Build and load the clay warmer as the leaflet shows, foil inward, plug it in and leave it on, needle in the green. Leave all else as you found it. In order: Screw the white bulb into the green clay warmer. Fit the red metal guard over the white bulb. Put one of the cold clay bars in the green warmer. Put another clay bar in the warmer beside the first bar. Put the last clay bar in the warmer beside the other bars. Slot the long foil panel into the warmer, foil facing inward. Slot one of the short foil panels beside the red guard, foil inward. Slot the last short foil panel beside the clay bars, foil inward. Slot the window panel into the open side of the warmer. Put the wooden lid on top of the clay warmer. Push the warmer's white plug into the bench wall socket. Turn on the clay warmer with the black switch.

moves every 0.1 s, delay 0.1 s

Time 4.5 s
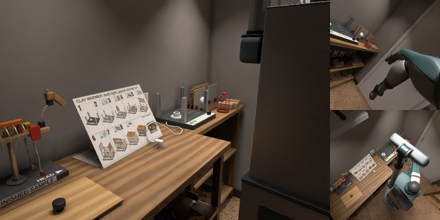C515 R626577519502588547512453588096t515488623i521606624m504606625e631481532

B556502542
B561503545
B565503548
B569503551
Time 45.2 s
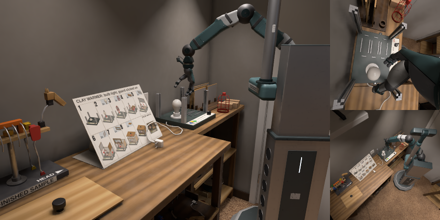C515 R521568615443580480576560526075t515499625i520595626m504583623e602462590

Rt500489499i495510498m502461460
Rt501492498i498506498m500477462
Ri498504499m500491480
Ri499501499m501497492
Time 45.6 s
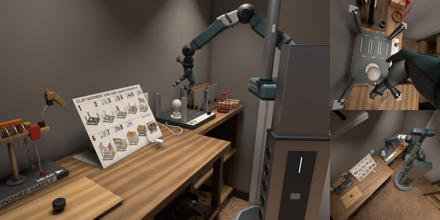C515 R521568616443580480576560526071t515489623i516604624m506544580e602462590

Rm501499494
Ri499501500
hold
hold
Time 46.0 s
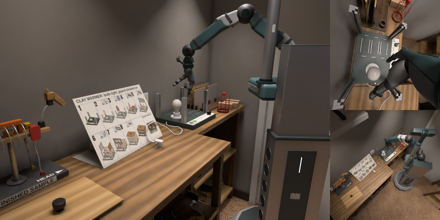C515 R521568616443580480576560526072t515488623i515606623m507543574e602462590

R508491505501498502500t500517502i500482502
R517481511502496505500
R527472517504493508500t500514501i500485501
R534470521505492509500t500509500i500489500
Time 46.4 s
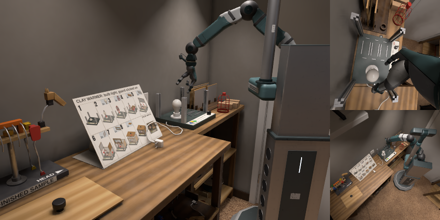C515 R527561620439577479570564532047t516504625i515589626m507543574e610454590

R539476524507492510500t500509500i500489500
R542483526509491511500i500495500
R544490528510491510500t500514499i501489499m500500499
R545495528512492509500t500501500i500498500m499500500
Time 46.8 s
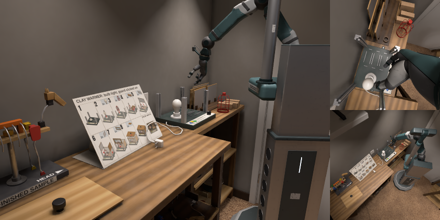C515 R544553630431569480555569548032t515514625i515578626m507543574e627443588

R546499529514492509500t500502500i500499500
R547500529515493508500t500499500m500500501
R547500530516494506500
R546501530517495505500
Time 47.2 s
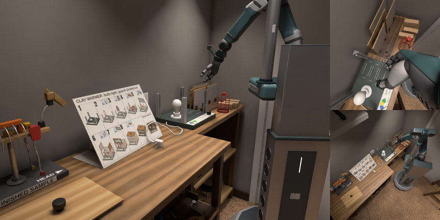C515 R563552641425564487541562567029t516516625i515577626m506543574e639438587

R544503529517496503500
R543505527517497502500
R540508525517498501500
R538511524516498500500
